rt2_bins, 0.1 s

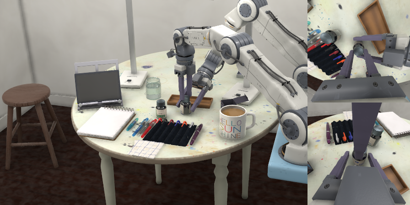R 745 -172 30, 29 76 -58, 93 -36 -2, 60. L 745 -173 79, 0 0 -100, -42 -91 0, 31. Camera 239 1453 873, 33 -84 -43, -94 -34 -5

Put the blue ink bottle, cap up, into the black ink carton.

0 122 123 136 130 144 110 62 128 128 128 128 128 128 255
